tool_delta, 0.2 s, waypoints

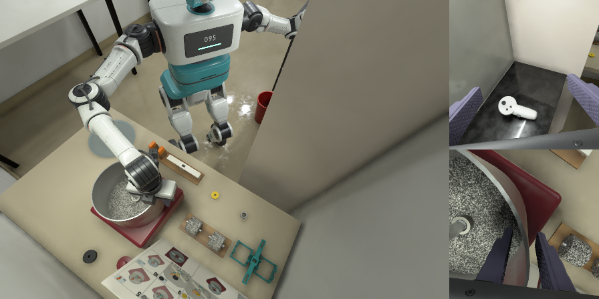R -158 735 199, 0 100 0, 99 0 -14, 35. L 447 491 721, -6 52 -85, -100 -6 4, 128. Base. Camera 1627, 7 87 49, 100 -8 0

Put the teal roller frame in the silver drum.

R500500490500500500500 L500500500 B500500500
